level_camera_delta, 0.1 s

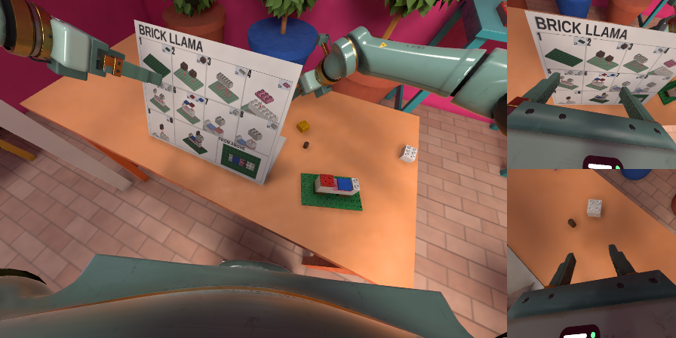R 161 384 497, -26 85 47, 88 0 48, 62. L -236 201 338, 41 71 57, 81 0 -58, 110. Base. Camera 452, 0 88 47, 100 0 0

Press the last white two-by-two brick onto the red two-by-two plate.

R500500500 L500500500 B512532500
